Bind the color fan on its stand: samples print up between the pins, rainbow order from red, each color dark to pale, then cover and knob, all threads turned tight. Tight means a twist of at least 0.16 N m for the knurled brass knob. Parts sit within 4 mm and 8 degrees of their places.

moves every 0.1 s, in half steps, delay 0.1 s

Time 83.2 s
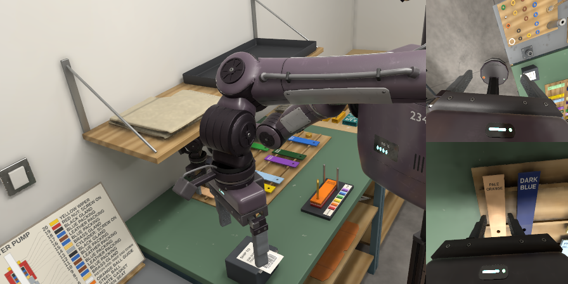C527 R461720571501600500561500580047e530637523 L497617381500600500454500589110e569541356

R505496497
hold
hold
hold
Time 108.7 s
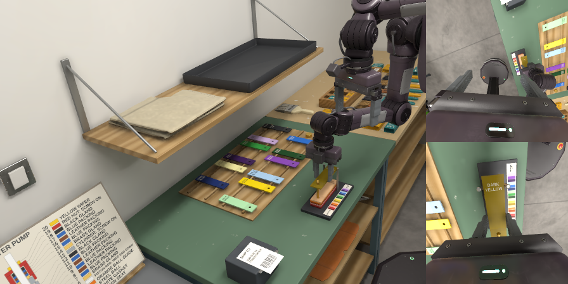C527 R571702543500600500579500439039e648664588 L579617489500600500454500589110e650542464

R504556499
R504546499
R502530500
R502514500
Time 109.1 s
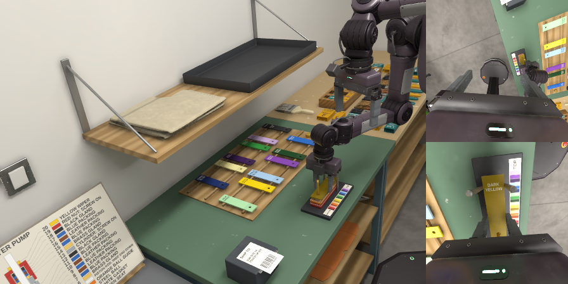C527 R571713543500600500579500439039e650664588 L579617489500600500454500589110e650542464

hold
hold
R502500500500500500510
R502500500500500500508
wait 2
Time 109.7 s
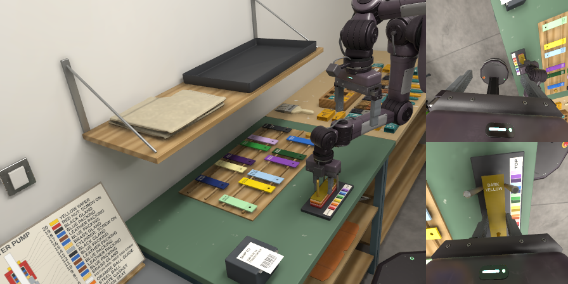C527 R571714543500600500579500439039e650664588 L579617489500600500454500589110e650542464

hold
hold
R502494498
R502476500
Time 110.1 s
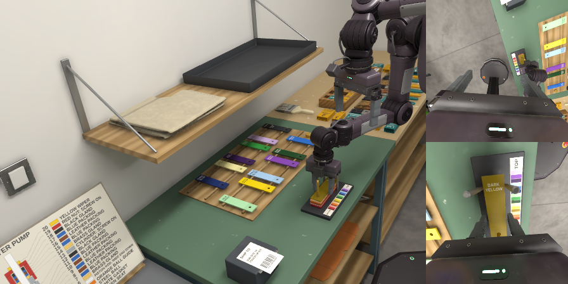C527 R571714543500600500579500439047e650664588 L579617489500600500454500589110e650542464

R497462504
R480470516
R459484530
R438494547500492500500
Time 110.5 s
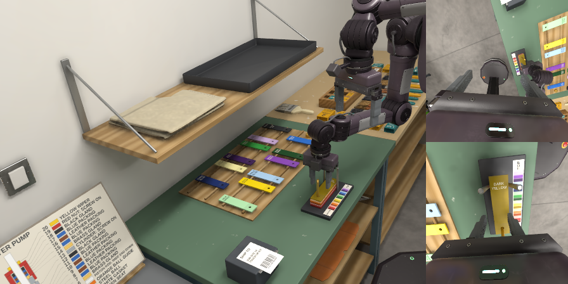C527 R568708546500600500579500439047e648664588 L579617489500600500454500589110e650542464

R423498556500484500500
R425500548500468500500
R436500534500454502500
R444498525500444502500
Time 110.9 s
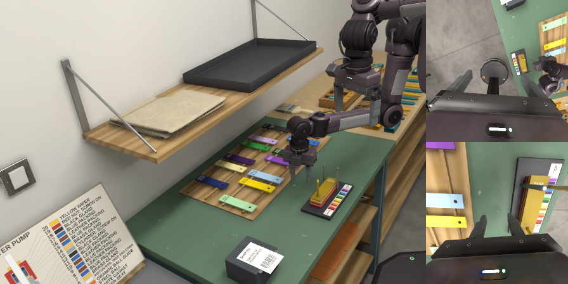C527 R551709556501600500589499454047e639663584 L578617489500600500454500589110e650542464

R447498522500440502500
R449500520500438500500
R449500520500438500500
R447500520500438502500
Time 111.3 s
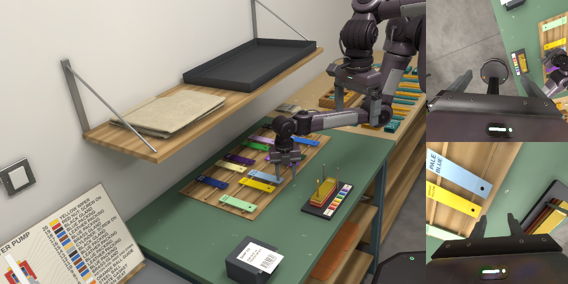C527 R539709561501600500600499499047e629660582 L579617489500600500454500589110e650541464

R447500520500438502500
R449498520500438500500
R449498520500438500500
R449498520500438502500
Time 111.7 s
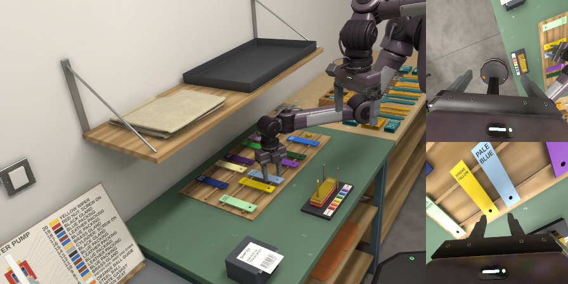C527 R527709566501600500589499545047e616655582 L579617489500600500454500589110e650541464

R451498519500442502500
R462498517500454500500
R475498511500468500500
R489498506500482502500
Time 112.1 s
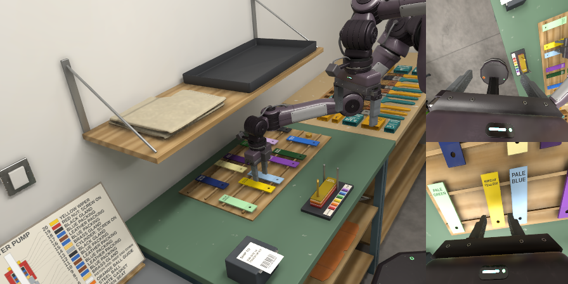C527 R517710570501600500565500576047e604648586 L578617489500600500454500589110e651541463

R500496500
hold
hold
hold
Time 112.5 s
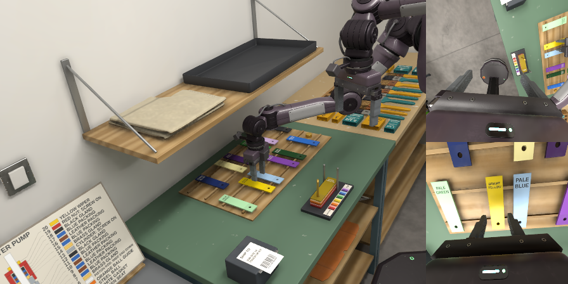C527 R515710570500600500561500579047e603646587 L579617489500600500454500589110e651541463

hold
R502522500
R502544500
R502548500
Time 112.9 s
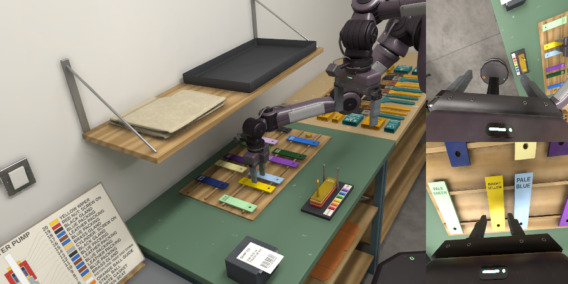C527 R515714570500600500561500579047e602646587 L579617489500600500454500589110e651541464

R502540498
R504522499
hold
hold
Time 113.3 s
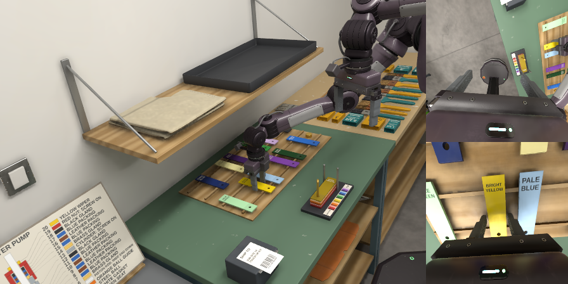C527 R515721570500600500561500579047e600644588 L578617489500600500454500589110e651541463

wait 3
R504496499
hold
hold
R504496499502500500460
R504496499502500500460
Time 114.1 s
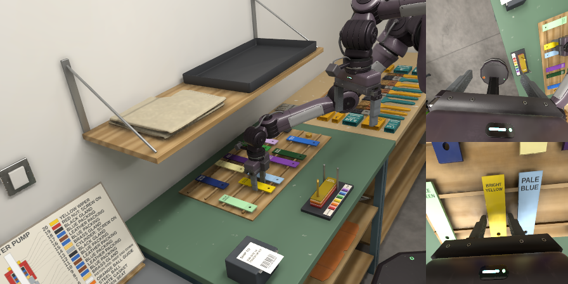C527 R515721570500600500561500579047e601644588 L579617489500600500454500589110e651541463

R504496499500500500460
hold
R504496499500500500490
R504496499500500500490
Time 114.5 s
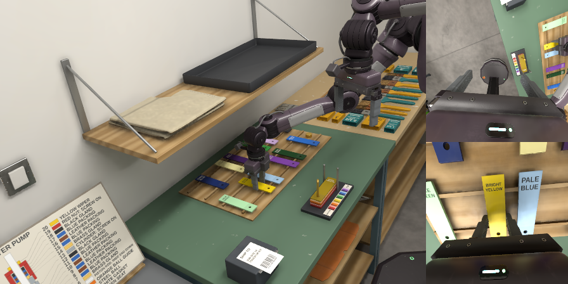C527 R515721570500600500561500579039e601644588 L579617489500600500454500589110e651541463

R504492499500500500490
R506470499500502500500
R509448496500504500500
R525442487500516500500
R545446479500532500500
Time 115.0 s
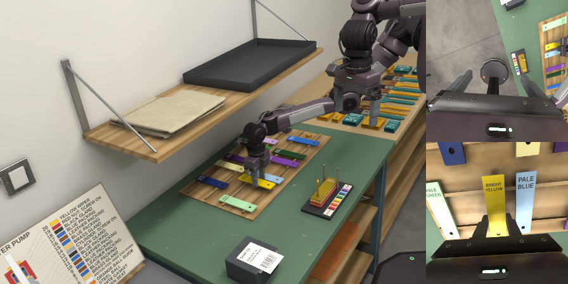C527 R516715570500600500562500578039e602646587 L578617489500600500454500589110e651541463

R563446470500548500500
R575444464500558500500
R579442461500562500500
R581444461500562498500
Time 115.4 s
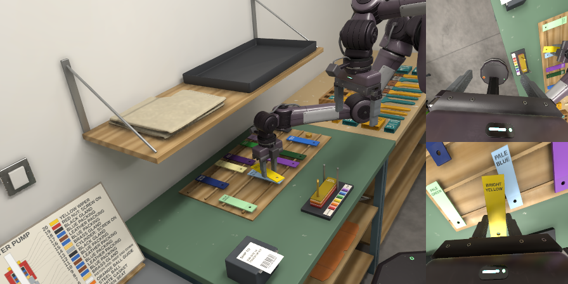C527 R528703564499600500585501553039e616655581 L579617489500600500454500589110e651541463

R581452461500562498500e553518480
R579462461500562500500e551516488
R579476461500562500500
R579486461500562498500
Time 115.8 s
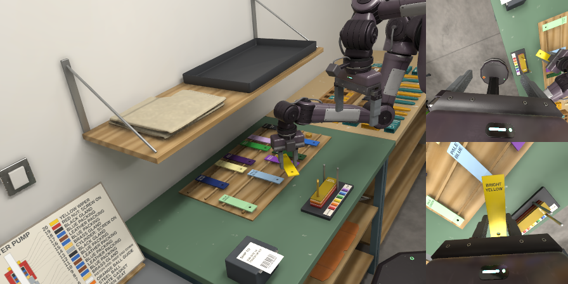C527 R545693556499600500600501509039e630660577 L579617489500600500454500589110e650541464

R579494461500562498500
R577498463500562500500
R572500466500556500500
R563500472500548500500
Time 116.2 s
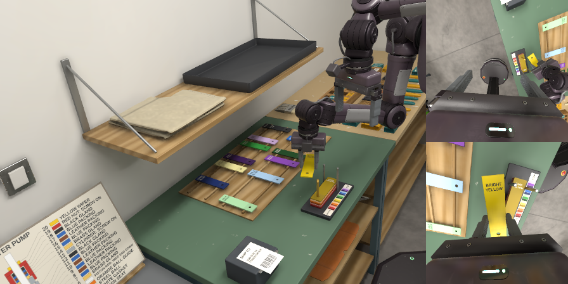C527 R561691548500600500592500462039e641663582 L579617489500600500454500589110e650541464

R542508482500532500500
R523514488498518500500
R509510494
hold
